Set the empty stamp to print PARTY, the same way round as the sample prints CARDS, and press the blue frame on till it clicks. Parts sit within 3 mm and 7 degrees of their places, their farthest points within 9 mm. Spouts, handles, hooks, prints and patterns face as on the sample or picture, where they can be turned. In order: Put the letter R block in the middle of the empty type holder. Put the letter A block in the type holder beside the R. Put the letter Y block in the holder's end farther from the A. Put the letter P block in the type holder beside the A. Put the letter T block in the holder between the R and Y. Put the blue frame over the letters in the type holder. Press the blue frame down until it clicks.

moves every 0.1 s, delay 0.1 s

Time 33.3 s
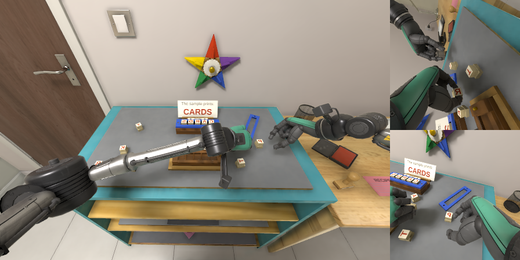C543 R570598341451587499503502600017t515524625i515569626m506544575r490540566l478539560e626550238 L532603340490581558402500483006t515468624i516437626m507456564r491459557l479460552e433574290 E501536

L490490499487486497500
L489491499487486496500r500498499l500499500
L489492499488486495500
L488493499488486495500
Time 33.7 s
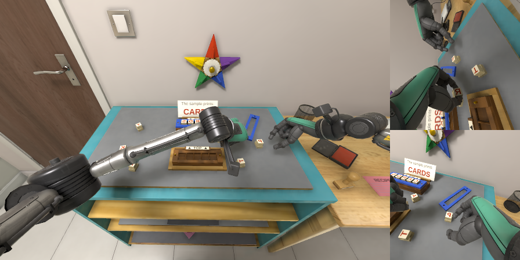C543 R570598341451587499503502600017t515524625i515569626m506544575r490540566l478539560e626550238 L528599339485591538407500463006t515468624i516437626m507455563r490457556l478458551e434574290 E501536

L488494499488487494500
L488495500488487493500
L488497499489486493500
L488497499489486493500
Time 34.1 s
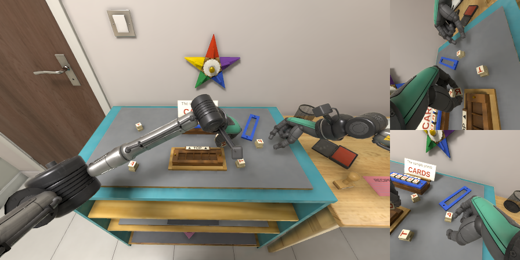C543 R570598341451587499503502600017t515524625i515569626m506544575r490540566l478539560e626550238 L523597338488597519416500445006t515468624i516437626m507455563r490457556l478458551e432576289 E501536

L488497499490486492500
L488498499490486491500
L487499498490486491500
L487499498491486490500
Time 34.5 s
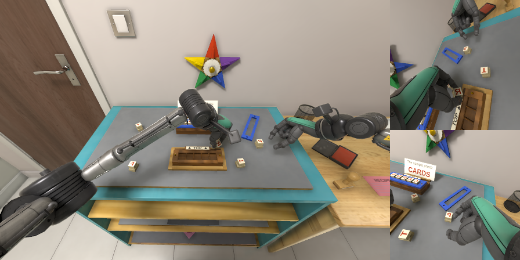C543 R570598341451587499503502600017t515524625i515569626m506544575r490540566l478539560e626550238 L518596337498600502429500429006t515468624i516437626m507455563r490457556l478458551e429579286 E501536

L487498498492486490500
L487498499492487490500e487507490
L487499498492487489500t503485496i501515495e486507488
L487499498493486489500
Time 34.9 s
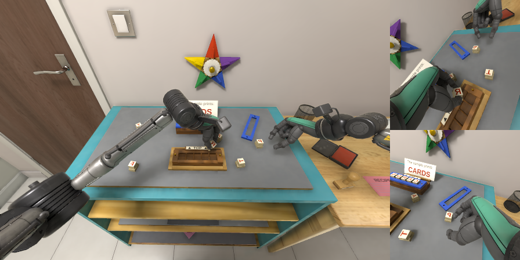C543 R570598341451587499503502600017t515524625i515569626m506544575r490540566l478539560e626550238 L513596336514599491445500417006t515468624i516437626m507455563r490457556l478458551e424582281 E501536

L487499497494486488500
L486500497495486488500
L486500497495486488500
L486499497495486488500
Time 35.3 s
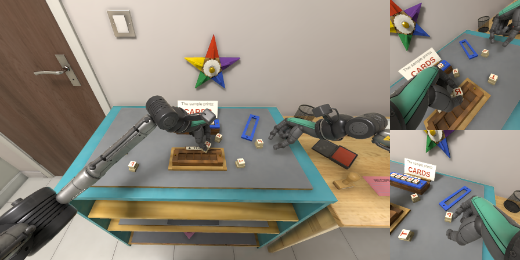C543 R570598341451587499503502600017t515524625i515569626m506544575r490540566l478539560e626550238 L508595335533593487463500407007t516468625i515438626m507455562r490457556l478458551e418587274 E501536

L487499497496487487500
L487500497497487487500
L487500496498486487500
L488500496499487488500
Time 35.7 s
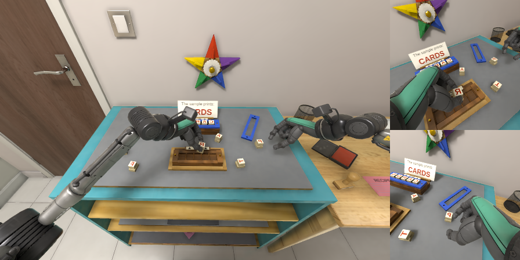C543 R570598341451587499503502600017t515524625i515569626m506544575r490540566l478539560e626550238 L504595334553584491483500402007t516468625i515438626m507455562r490457556l478458551e413592263 E501536

L490500497499490490500
L493501498499493493500
L496500499500496496500
L499500500500498498500
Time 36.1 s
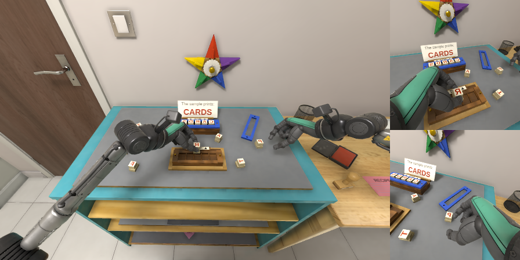C543 R570598341451587499503502600017t515524625i515569626m506544575r490540566l478539560e626550238 L500595333564576497496500400007t516468625i515438626m507455562r490457556l478458551e411594256 E501536

L500500500
Lt500485495
hold
hold
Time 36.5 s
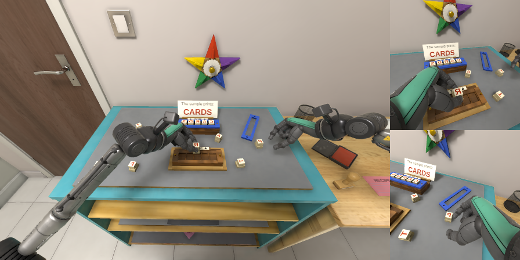C543 R570598341451587499503502600017t515524625i515569626m506544575r490540566l478539560e626550238 L500595333565576498497500400007t515468625i515438626m507455562r490457556l478458551e411595256 E501536

L501500499502500501500
L502502498503501501500
L503506497504502501500
L503509497504502501500
